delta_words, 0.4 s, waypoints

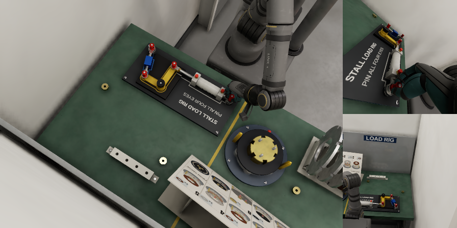R 256 1006 422, 0 100 1, -55 0 83, 8, tips 13 29 105, 18 50 105, 4 49 106. Base. Camera 1066, 4 94 33, 100 -4 0

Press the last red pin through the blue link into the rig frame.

R left 1 tipaway 0 open 4t500498500i500503500m500502500 B500499500
